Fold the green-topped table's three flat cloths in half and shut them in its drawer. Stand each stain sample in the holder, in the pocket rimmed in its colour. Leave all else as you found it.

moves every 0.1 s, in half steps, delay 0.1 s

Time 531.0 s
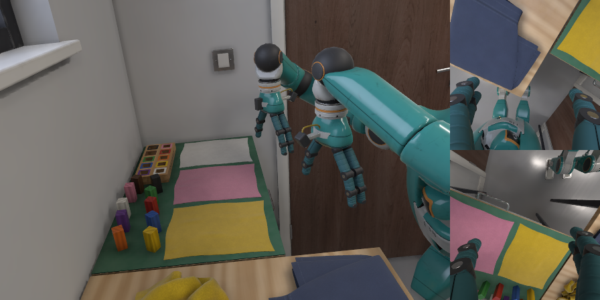C524 R524604491501600500545500411126t500425646i512574647m488574647e555579549 L544597414501600500455500589126t500575645i512426647m488426647e581568357

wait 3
R500502500e501496502 L500502500e501498497
Re503492503 Le499496498
Re503490503 Le501494497
Re503490503 Le501494497
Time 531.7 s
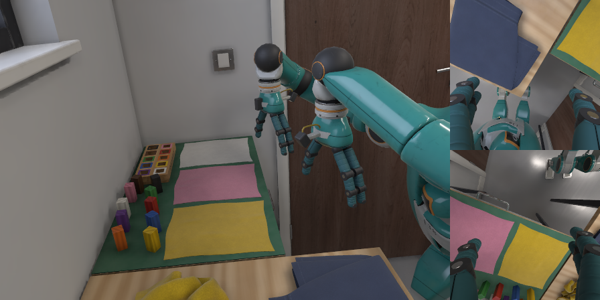C524 R524604491500600500545500411126t500425646i512574647m488574647e555578549 L544597414501600500455500589126t500575645i512426647m488426647e581568357

Re504488505 Le502490495
Re504484505 Le502490495
Re507482506 Le502488495
Re507478506 Le503488497
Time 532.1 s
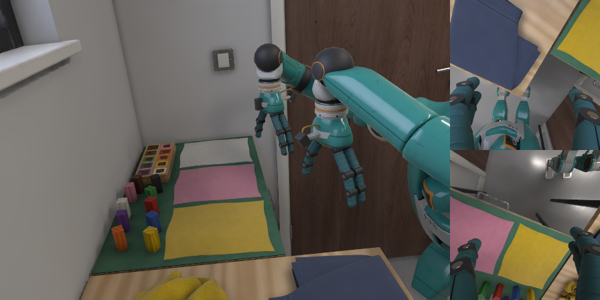C524 R524604491501600500545500411126t500425646i512574647m488574647e556575550 L544597414501600500455500589126t500575645i512426647m488426647e582566356

R500502500e508476508 L497502499e505486496
Re509472507 Le505482496
Re511468506 L500504500e507484495
R498502501e511464506 Le507484495
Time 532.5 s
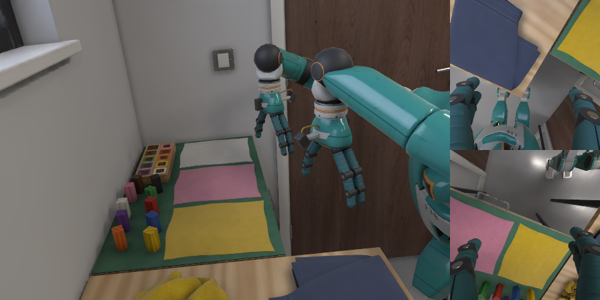C524 R524604490500600500546500411126t500425646i512574647m488574647e558570552 L544597414501600500455500589126t500575645i512426647m488426647e583563355

Re513458505 Le508478499
Re513452505 Le510480498
Re515446505 Le511480500
Re518432501 L500500500e513476501
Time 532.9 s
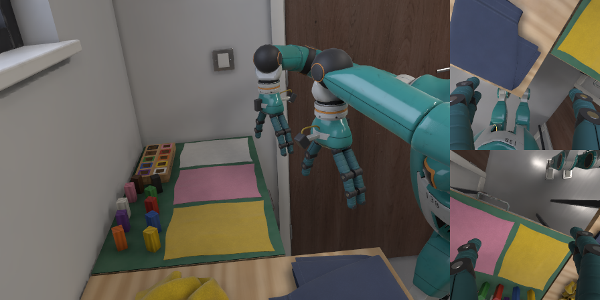C524 R524604491501600500545500411126t500425646i512574647m488574647e561561553 L544597414501600500455500589126t500575645i512426647m488426647e584559355

Re518424497 Le513478501
Re522410491 Le514476503
Re524396479 Le515478505
R500500500e522390469 Le516478506
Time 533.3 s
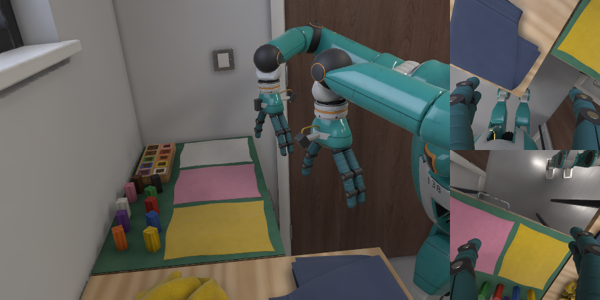C524 R524604491501600500546500411126t500425646i512574647m488574647e565544552 L544597414501600500455500589126t500575645i512426647m488426647e587554355

Re517400464 Le517478508
R500498500e513418464 L500500500e517480508
R500498500e508436468 L500500500e515482509
Re506452473 Le515484509
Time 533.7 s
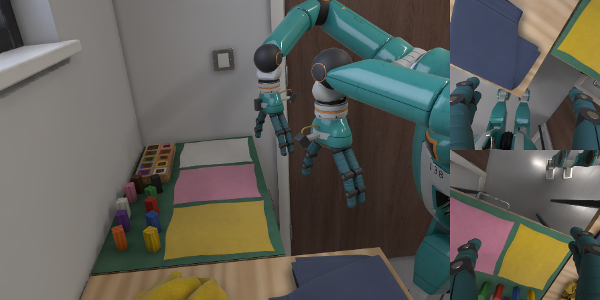C524 R524604491501600500545500411126t500425646i512574647m488574647e569522545 L544597414501600500455500589126t500575645i512426647m488426647e591549357

Re505462476 L500498500e513484510
R500498500e503472481 L500498500e512488508
Re503480488 L500498500e509492507
Le507492506
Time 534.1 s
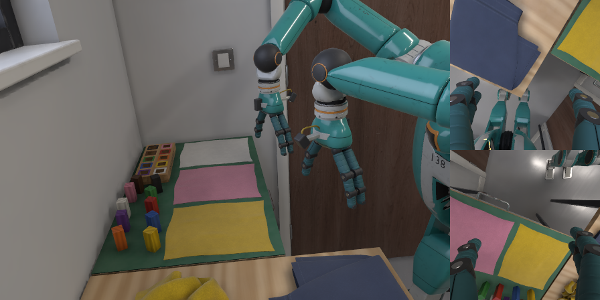C524 R524604491501600500545500411126t500425646i512574647m488574647e570513539 L544597414501600500455500589126t500575645i512426647m488426647e594546359

R500498500 L500498500
hold
hold
R498498501501500502500
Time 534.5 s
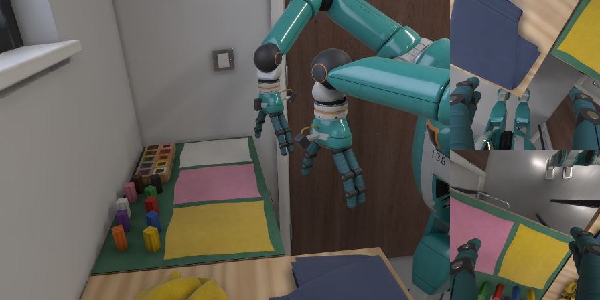C524 R524604491501600500545500411126t500425646i512574647m488574647e570512538 L544597414501600501455500589126t500575645i512426647m488426647e594545359

R500500504
R499504513503504501500
R500510526507510501500
R499518538510514504500
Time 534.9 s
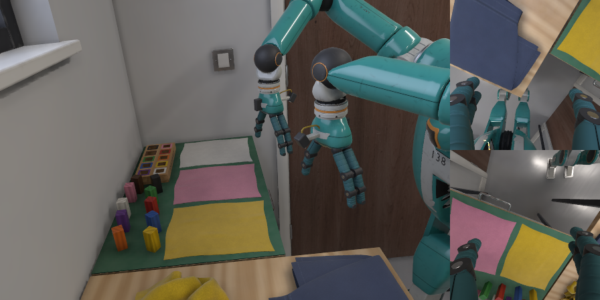C524 R524604492500600501544501410126t500425646i512574647m488574647e570512538 L544597414501600501455500589126t500575645i512426647m488426647e594545359

R500522546511516506500
R501526554513518505500
R503530564516522506500
R504534572519524509500e505510517
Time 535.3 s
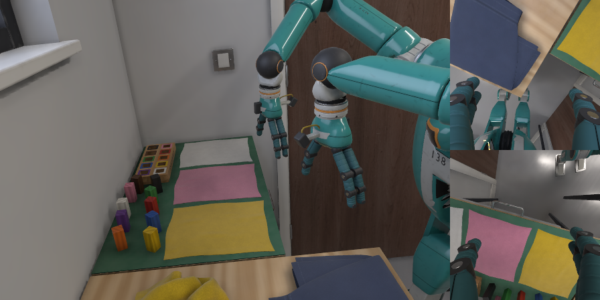C524 R524610503498599511531511406126t500425646i512574647m488574647e571513540 L544597414501600500455500589126t500575645i512426647m488426647e594545359

R509536577520526511500e508514523
R513540581520528511500e508514523
R516544584519528514500e508518523
R521544585520528516500e508520525
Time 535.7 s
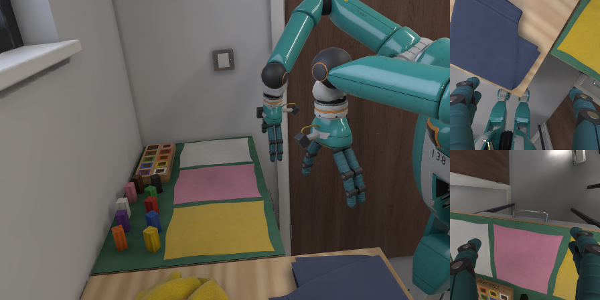C524 R526618521494596526511527404126t500425646i512574647m488574647e573515545 L544597414501600500455500589126t500575645i512426647m488426647e595545360

R526546582518528516500e511518526
R532546580517528519500e510520524
R536548574516528522500e508524525
R539548566512526523500e510522524
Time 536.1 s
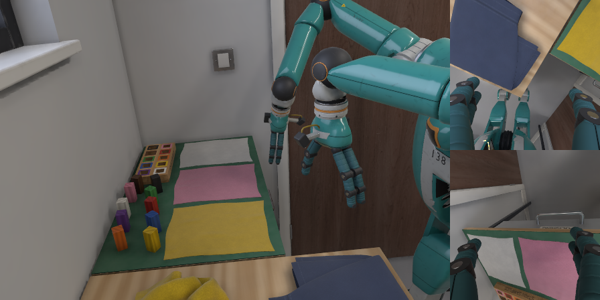C524 R530627536489592538490537408126t500425646i512574647m488574647e575520550 L544597414501600500455500589126t500575645i512426647m488426647e595545360

R538546560510524524500e511526526
R539544551507524527500e508530525
R538542545504522529500e509528520
R537540536500520530500e511530521
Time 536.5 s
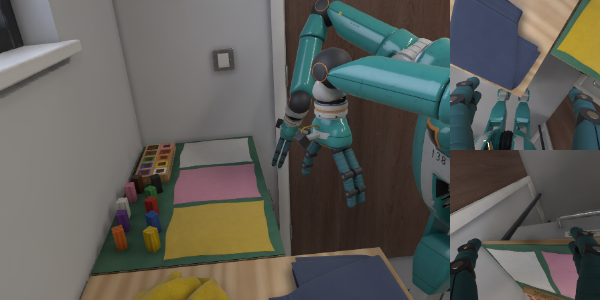C524 R539638551480585548463539416126t500425646i512574647m488574647e576526555 L544597414501600500455500589126t500575645i512426647m488426647e595545360

R537540526496520532500
R535538516493520534500
R532534508488518533500
R529530501484516535500
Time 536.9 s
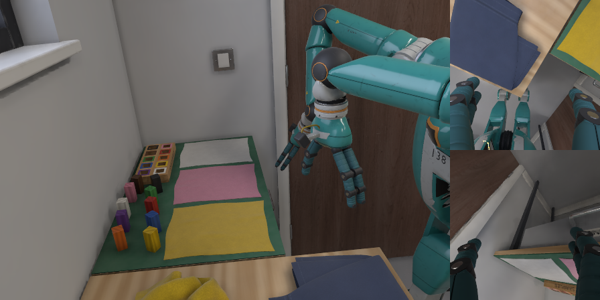C524 R547646556468581549444525421126t500425646i512574647m488574647e578532560 L544597414501600500455500589126t500575645i512426647m488426647e595545360

R521522498483516537500
R512514497480516541500e505528513
R505508496477516542500e504524509
R501504491475514543500e503524512
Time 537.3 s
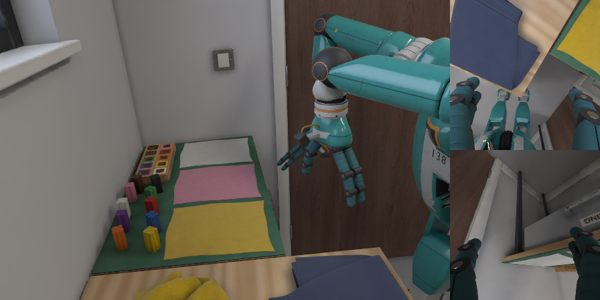C524 R550650556453577544432501426126t500425646i512574647m488574647e580539564 L544597414501600500455500589126t500575645i512426647m488426647e595545360

R501500487472512542500e505526513
R503498481469512539500e507524512
R505496476465510536500e507524510
R507496471462508533500e506522508
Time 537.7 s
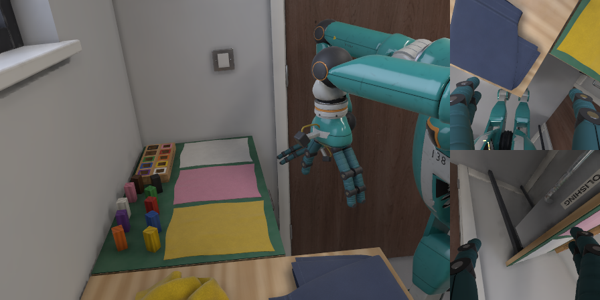C524 R550650552433567533431461439126t500425646i512574647m488574647e581544566 L544596414501600500455500589126t500575645i512426647m488426647e595545360

R510494467460506530500e505520507
R515492468460506528500e506518508
R513490469460504523500e507518506
R513488469461504521500e507516506
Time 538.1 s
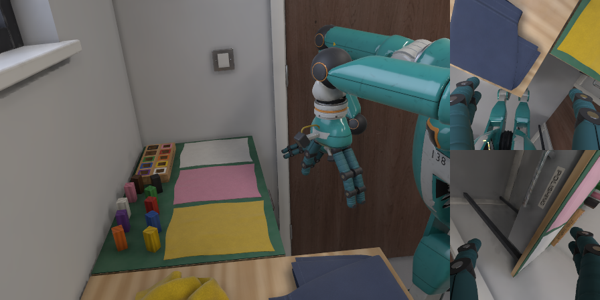C524 R552649546422560521438435456126t500425646i512574647m488574647e583548567 L544597414501600500455500589126t500575645i512426647m488426647e595545359

R515488468462502518500e507516506
R515490470465502515500e504514505
R512490473468502511500
R512490477472502510500
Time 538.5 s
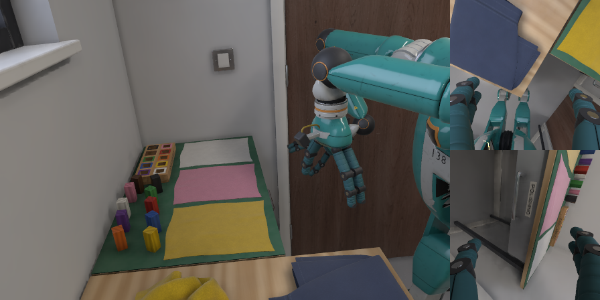C524 R555646538415552506448417481126t500425646i512574647m488574647e584552568 L544597414501600500455500589126t500575645i512426647m488426647e595544360

R511490480477500508500
R511494485481500506500
R506496489484500504500
R504496494490500502500
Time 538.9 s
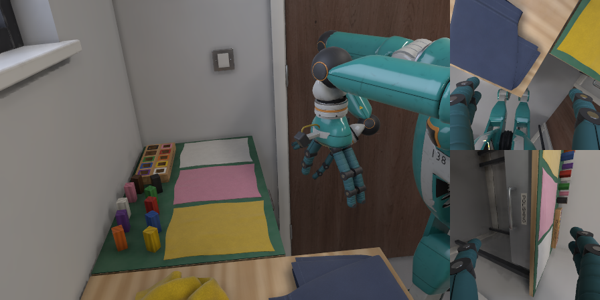C524 R558644534412548498452412496126t500425646i512574647m488574647e585553569 L544597414501600500455500589126t500575645i512426647m488426647e595545360

R503498497
hold
hold
hold
R495506498t500508500i500492500m500492500
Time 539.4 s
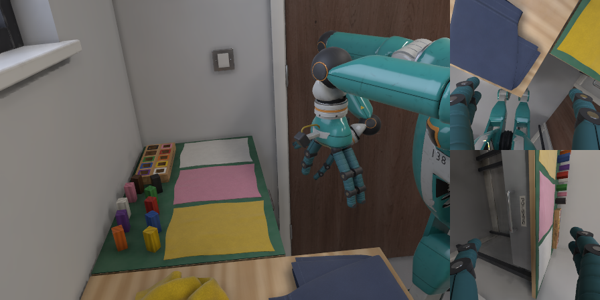C524 R558643533412547496453412498126t500425646i512574647m488574647e585554569 L544597414501600500455500589126t500575645i512426647m488426647e595545360

R488516497t500512500i500488500m500488500
R481526495t500511500i500489500m500489500
R478534494t500508499i500490499m500490499e493534499
R475540493t500507500i500489500m500489500
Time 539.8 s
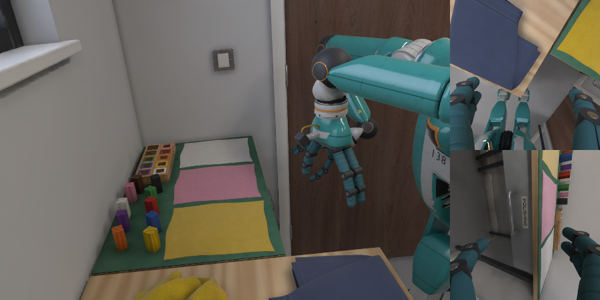C524 R555647532412547496453412498107t500437646i512561647m488561647e585556570 L544597414501600500455500589126t500575645i512426647m488426647e595545360

R473542492t500506500i500489500m500489500
R473544492500500500500t500506500i500488500m500488500
R473542492t500507500i500489500m500489500
R471542493500500500500t500508500i500489500m500489500
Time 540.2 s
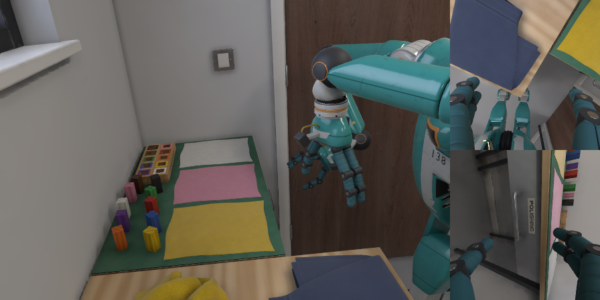C524 R550655531412547496453412498088t500444646i512549647m488549647e584565569 L544597414501600500455500589126t500575645i512426647m488426647e595545360

R467540494t500508500i500488500m500488500
R465538495t500509500i500490500m500490500
R464534496t500509500i500495500m500495500
R466530497t500509500i500496500m500496500
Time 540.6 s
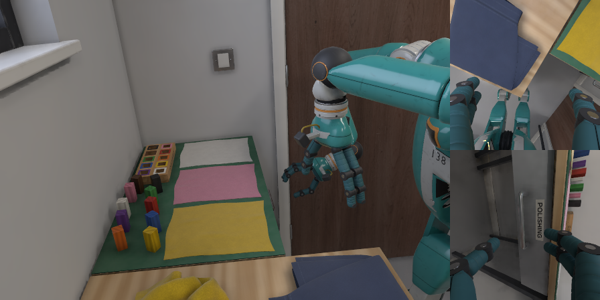C524 R542665529412546496454411498062t500455646i512535647m488535647e584572568 L544597414501600500455500589126t500575645i512426647m488426647e595545360

R470526500t500510500i500498500m500498500
R476520499t500507499i500492499m500492499
R485512500t500503500i500499500m500499500
R493506499t500502500
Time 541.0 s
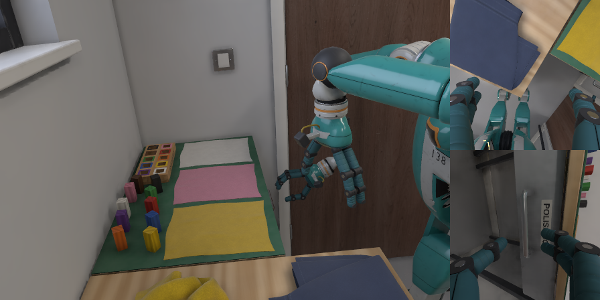C524 R536670529412547496453412498047t500465645i512530646m488530646e583577566 L544597414501600500455500589126t500575645i512426647m488426647e595545360

hold
hold
hold
R496502502t500505500i500495500m500495500
R492504501
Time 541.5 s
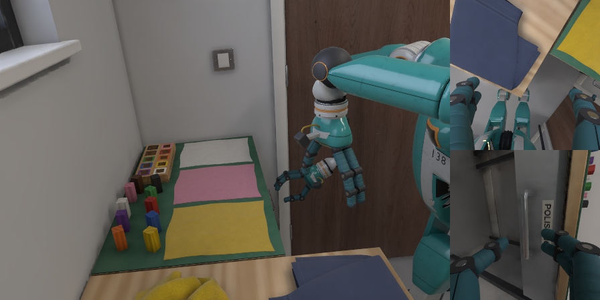C524 R536671529412547496453412498047t500467646i512531647m488531647e582577566 L544597414501600500455500589126t500575645i512426647m488426647e595545360

R484508498t500505500i500495500m500495500e491506493
R478510499t500505500i500494500m500494500e487508490
R474512500t500505500
R476514499t500505499i500496499m500496499
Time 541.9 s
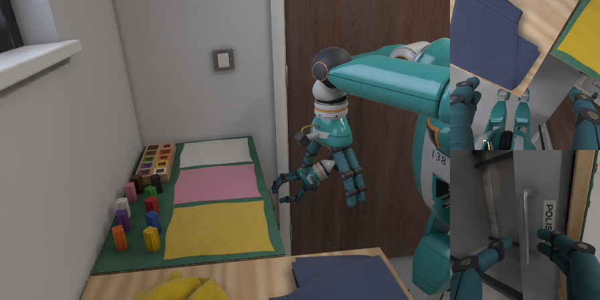C524 R532673529412547496453411498034t500474646i512525647m488525647e581578565 L544597414501600500455500589126t500575645i512426647m488426647e595545360

R476514499t500514496i500489497m500489497
R474512500t500501500i500499500m500499500
R476510499
R478510500
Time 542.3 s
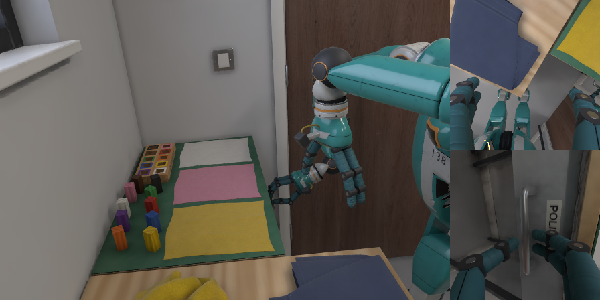C524 R527675529412547496453412498021t500481644i512519646m488519646e580580563 L544597414501600500455500589126t500575645i512426647m488426647e595545360

R485508500
R489506500
hold
hold
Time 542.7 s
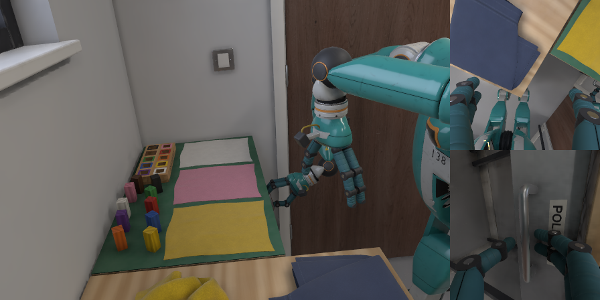C524 R524677529412547496453412498027t500477645i512521647m488521647e579582562 L544597414501600500455500589126t500575645i512426647m488426647e595545360

hold
Rt500505500i500495500m500495500
hold
Rt500505500i500495500m500495500
Rt500505500i500495500m500495500
Rt500505500i500495500m500495500
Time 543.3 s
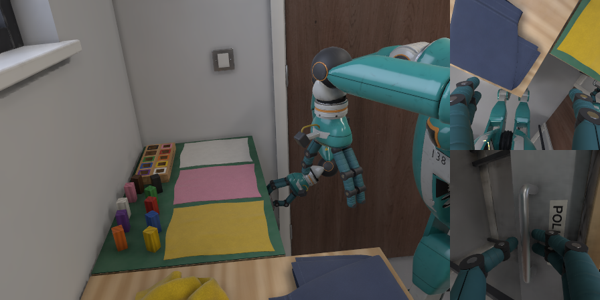C524 R524677528412547496453412498018t500482645i512517647m488517647e579582562 L544597414501600500455500589126t500575645i512426647m488426647e595545360

Rt500505500i500495500m500495500
Rt500505500i500495500m500495500
Rt500505500i500495500m500495500
Rt500505500i500495500m500495500
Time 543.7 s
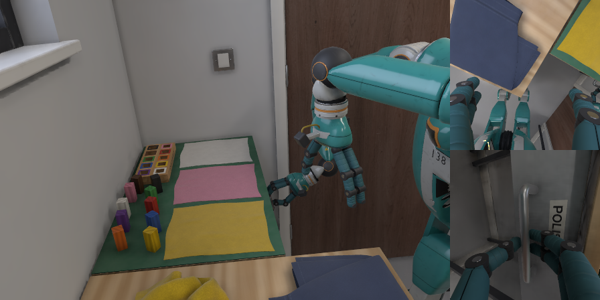C524 R524677528412547496453412498007t500488645i512511647m488511647e579582562 L544597414501600500455500589126t500575645i512426647m488426647e595545360

Rt500501500i500494500m500494500
Rt500506497i500495498m500495498
Rt500518490i500486493m500486493
Rt500528482i500479487m500479487
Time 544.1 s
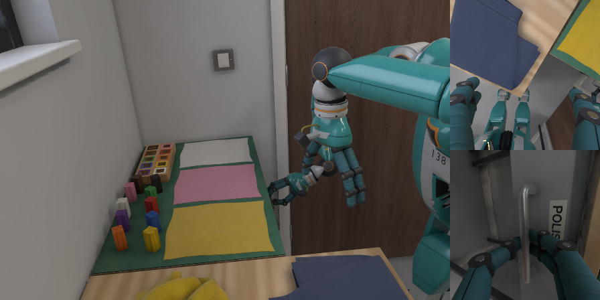C524 R523677528412547496453412498000t500490646i512508647m488508647e579582562 L544597414501600500455500589126t500575645i512426647m488426647e595545360

Rt500529481i500478487m500478487
Rt500527482
Rt500525484i500483490m500483490
hold
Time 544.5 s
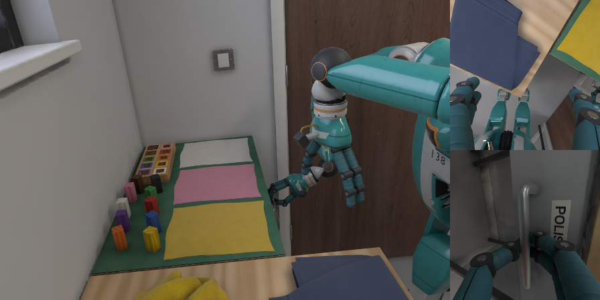C524 R524678528412547496453412498000t500496643i512501643m488501643e579582562 L544597414501600500455500589126t500575645i512426647m488426647e595545360

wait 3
R504492498t500525483
R508492499
R515494500
R524494501
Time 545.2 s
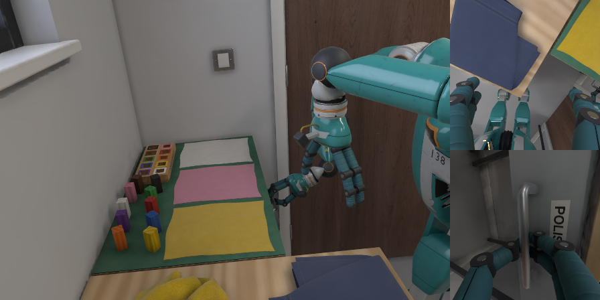C524 R524678528412547496453412498000t500496643i512500643m488500643e579583562 L544597414501600500455500589126t500575645i512426647m488426647e595545360

R533494501
R541494500
R548494499
R553494502
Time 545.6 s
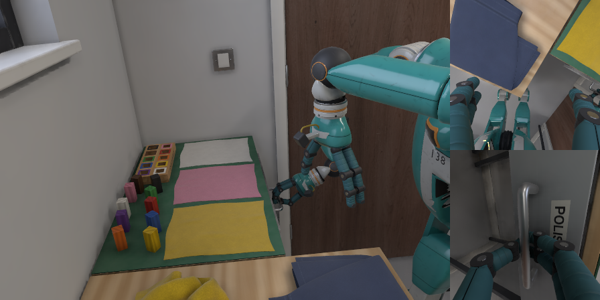C524 R530678529412547496453412498000t500496643i512500643m488500643e581583563 L544597414501600500455500589126t500575645i512426647m488426647e595545360

R557494502
R559494501
R557494502
R557496502
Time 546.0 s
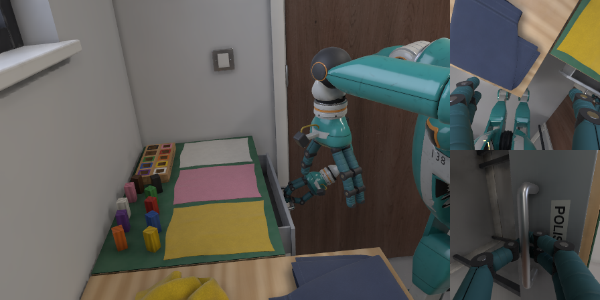C524 R541678529412547496453412498000t500496643i512500643m488500643e585584565 L544597414501600500455500589126t500575645i512426647m488426647e595545360

R557496502
R559496501
R559496501
R559496501
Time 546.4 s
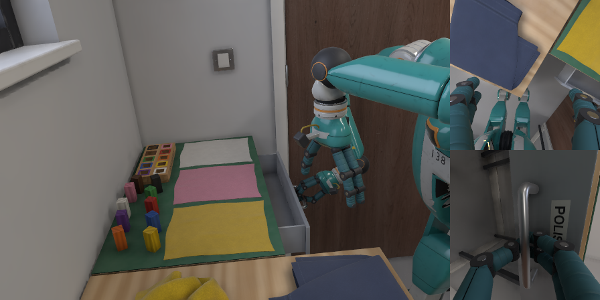C524 R551678530411546496454411498000t500496643i512500643m488500643e589585566 L544597414501600500455500589126t500575645i512426647m488426647e595545360

R559496501
R559496501
R557496502
R550496500
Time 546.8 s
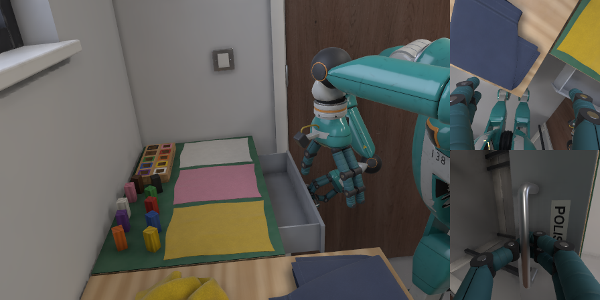C524 R562678530411546496454411498000t500496643i512500643m488500643e593587568 L544597414501600500455500589126t500575645i512426647m488426647e595545360

R544496501
R535496500
R528496499
R520496500
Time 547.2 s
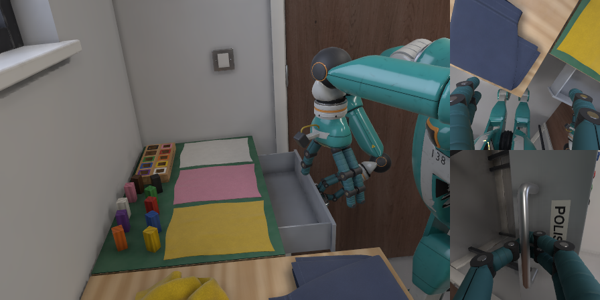C524 R569678530411546497454411498000t500496643i512500643m488500643e597589568 L544597414501600500455500589126t500575645i512426647m488426647e595545360

R515496500
hold
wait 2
R508496499
R511496500
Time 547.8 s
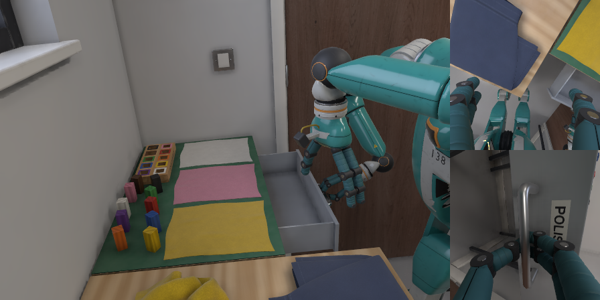C524 R570678530411546497454411498000t500496643i512500643m488500643e598589569 L544597414501600500455500589126t500575645i512426647m488426647e595545360

R515496500
R517496499
R518496501
R518496501
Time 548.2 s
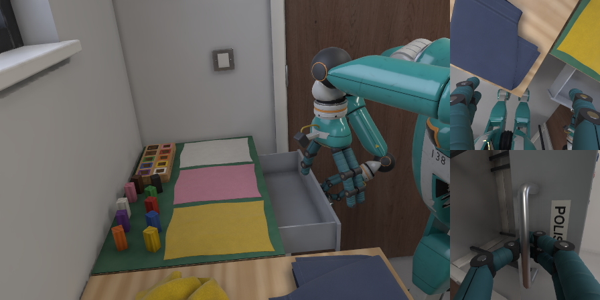C524 R572678530411546497454411498000t500496643i512500643m488500643e599590569 L544597414501600500455500589126t500575645i512426647m488426647e595545360

R519496498
R520496500
R520496500
R517496499
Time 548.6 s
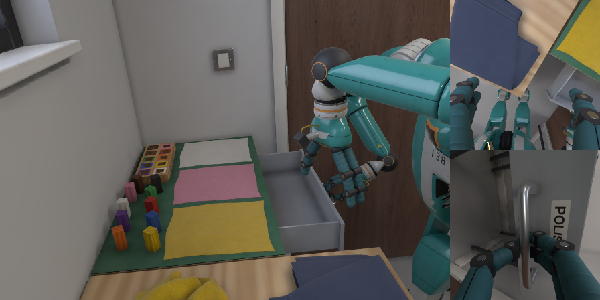C524 R574678530411546497454411498000t500496643i512500643m488500643e601590569 L544597414501600500455500589126t500575645i512426647m488426647e595545360

R517496499
R518496501
R520496500
R520496500
